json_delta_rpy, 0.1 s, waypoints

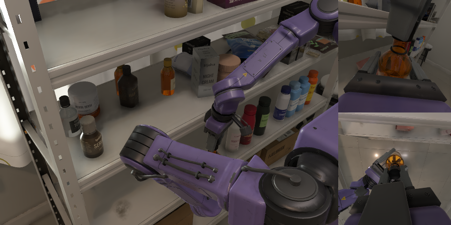R 440 -1 906, 12 2 -99, 24 -97 1, 31. L 453 -15 823, 64 -76 -14, -76 -64 0, 74. Camera -35 563 1605, 61 -49 -62, -62 -78 0

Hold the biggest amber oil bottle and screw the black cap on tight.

{"right": {"position": {"x": -1.1, "y": -1.5, "z": -12.0}, "rotation": {"roll": 0.1, "pitch": 0.0, "yaw": -0.7}, "grip": 0.22}, "left": {"position": {"x": -0.4, "y": 0.0, "z": 1.7}, "grip": 0.69}}
